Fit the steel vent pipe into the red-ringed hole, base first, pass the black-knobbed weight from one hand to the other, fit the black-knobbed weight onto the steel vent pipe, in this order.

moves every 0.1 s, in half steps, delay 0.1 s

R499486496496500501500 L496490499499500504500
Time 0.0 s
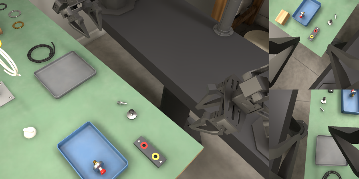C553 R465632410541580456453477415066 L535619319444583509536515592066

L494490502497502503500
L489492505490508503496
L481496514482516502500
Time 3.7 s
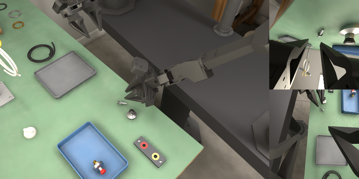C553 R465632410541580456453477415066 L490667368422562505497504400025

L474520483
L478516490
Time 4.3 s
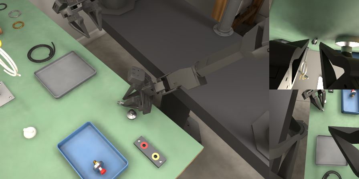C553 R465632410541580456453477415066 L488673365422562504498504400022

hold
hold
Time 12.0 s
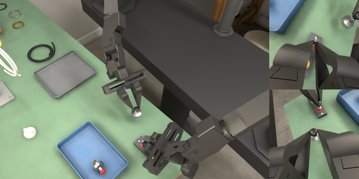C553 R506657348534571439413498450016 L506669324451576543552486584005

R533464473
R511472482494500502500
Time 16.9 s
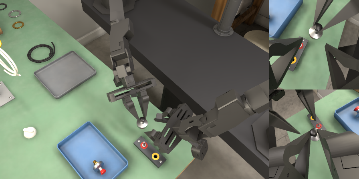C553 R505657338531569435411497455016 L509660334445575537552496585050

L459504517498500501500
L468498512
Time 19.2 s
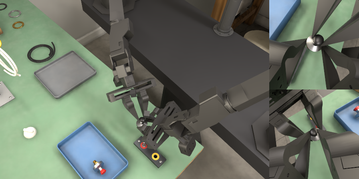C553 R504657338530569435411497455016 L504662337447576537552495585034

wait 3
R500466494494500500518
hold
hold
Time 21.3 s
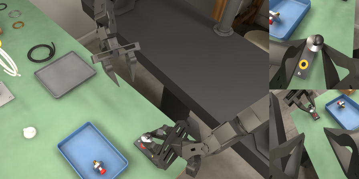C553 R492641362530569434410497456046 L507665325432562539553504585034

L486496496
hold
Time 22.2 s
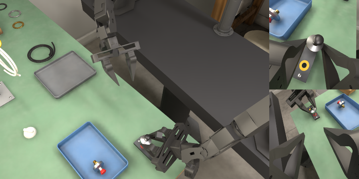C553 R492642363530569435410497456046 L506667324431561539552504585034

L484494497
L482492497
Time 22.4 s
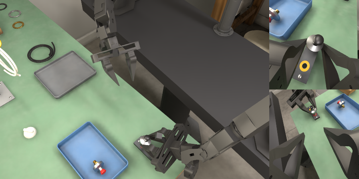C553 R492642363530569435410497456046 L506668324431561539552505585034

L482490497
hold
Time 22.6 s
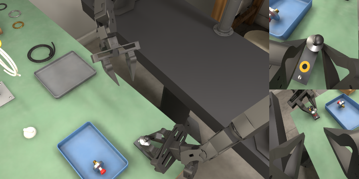C553 R492642363530569435410497456046 L505668324431561539552505585034

L485490498
hold
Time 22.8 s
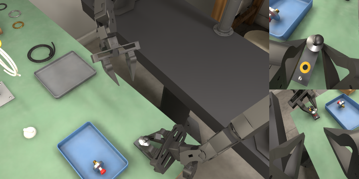C553 R492642363530569435410497456046 L505668324431561539552505585034

hold
hold
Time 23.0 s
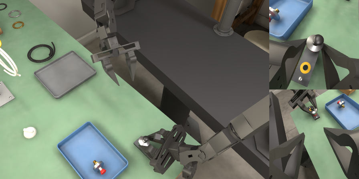C553 R492642363530569435410497456046 L505668324431561539552505585034

L487484500
L487480500499500503500
L487476498498500501500
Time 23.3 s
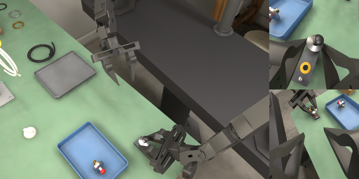C553 R492642363530569435410497456046 L505668324431561539552504585034

L487472498497502499500
L487470500498502494500
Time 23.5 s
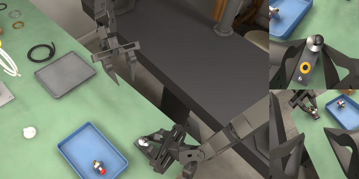C553 R492641363530569434410497456046 L505669324433563539552502585034

L487470500499502490500
L487472500498502488500
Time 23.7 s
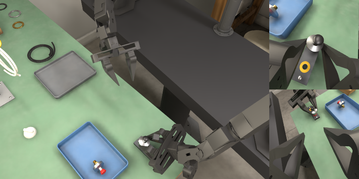C553 R492641363530569434410497456046 L505669324436565540552499586034

L487474498496504489500
L487478498496504493500
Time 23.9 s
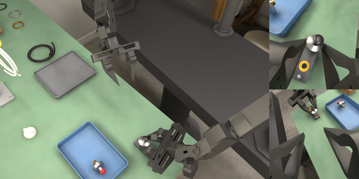C553 R492641363530569434410497456046 L506669325441570541552494585034

L487482498496504495500
L487488500
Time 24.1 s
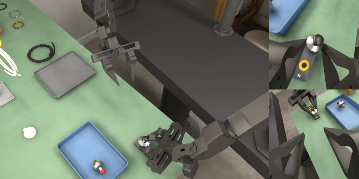C553 R492641363530569434410497456046 L506669325443571541552493585034

L489494499498502501500
L492500500
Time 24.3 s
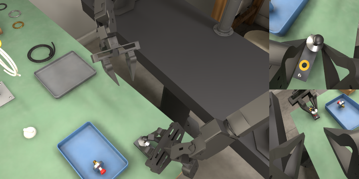C553 R492641363530569434410497456046 L506669325443572541553493585034

L494506500
L496508499501500502500
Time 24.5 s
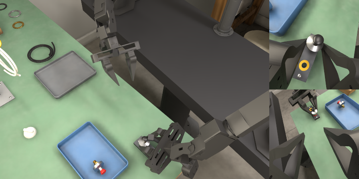C553 R492641363530569434410497456046 L506670325444572541553493585034

L497510499
L499512498500498500500
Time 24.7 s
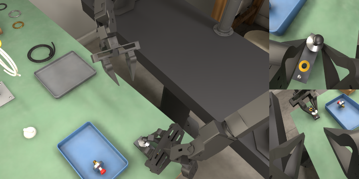C553 R492641363530569434410497456046 L506671325444572541553493584034

L502514499
hold
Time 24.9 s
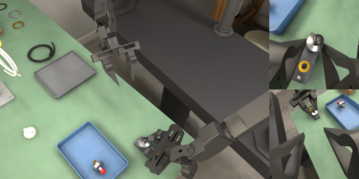C553 R492641363530569434410497456046 L506672325444572541553493585034

hold
L502504499501498497518
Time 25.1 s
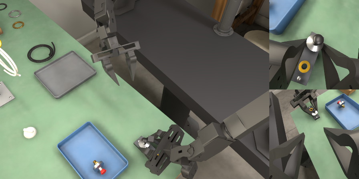C553 R492641363530569434410497456046 L506672325443572541553494585034

hold
hold
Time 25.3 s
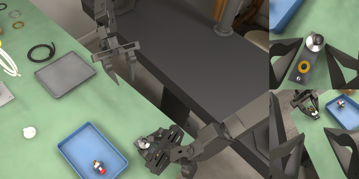C553 R492641363530569434410497456046 L506673325444572541553492585052

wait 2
L501488496499500503500
L505478490499500504505
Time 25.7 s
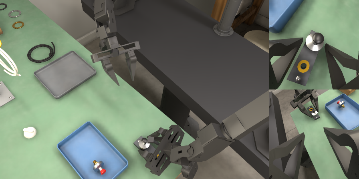C553 R492641363530569434410497456046 L506673325444572541553492585052

L511458482498500507500
L517432474
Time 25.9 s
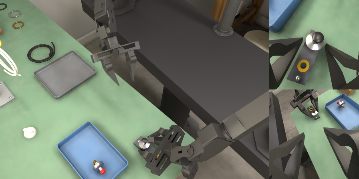C553 R492641363530569434410497456046 L507673324445573541553492585057

L527408466497500511500
L539394463497500509503
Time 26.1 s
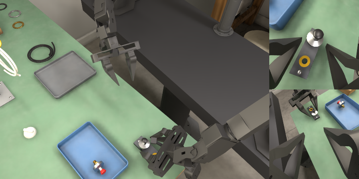C553 R492641363530569434410497456046 L509669322444572541552493585057

L548390460497502509500
L551390461
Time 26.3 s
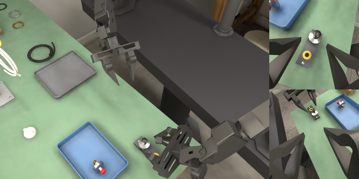C553 R492641363530569434410497456046 L512662319443571540552494585060

L544408467
L535428477
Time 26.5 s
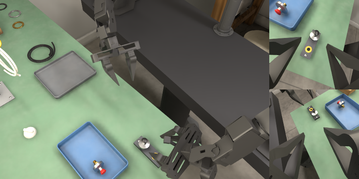C553 R492641363530569434410497456046 L516654316442571540552494585060

L521454487
hold
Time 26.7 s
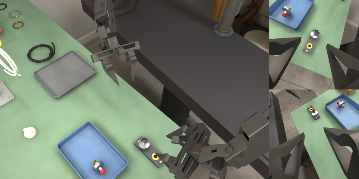C553 R492641363530569434410497456046 L519650314442571540553495585060

hold
hold
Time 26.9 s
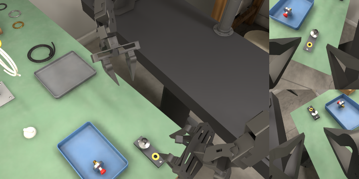C553 R492641363530569434410497456046 L520649314442571541553495585060

hold
hold
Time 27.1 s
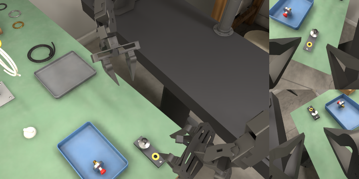C553 R492641363530569434410497456046 L520649314442571541553495584060

hold
hold
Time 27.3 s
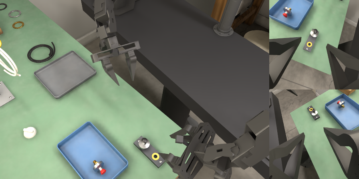C553 R492641363530569434410497456046 L520649314442571541553495584060

hold
hold
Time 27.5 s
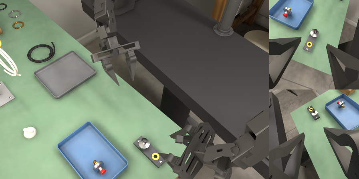C553 R492641363530569434410497456046 L520649314442571541553495584060

hold
hold
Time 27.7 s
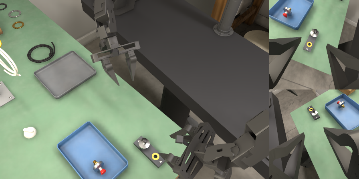C553 R492641363530569434410497456046 L520649314442571541553495584060

done
